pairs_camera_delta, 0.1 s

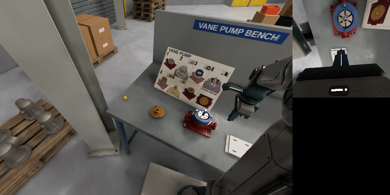R 390 90 569, 0 68 73, 48 -64 60, 3. Base. Camera 1515, 0 -68 -74

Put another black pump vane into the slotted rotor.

position x=-37 y=-38 z=+25 rotation rx=+0.2 ry=-0.2 rz=+0.0 grip=-3
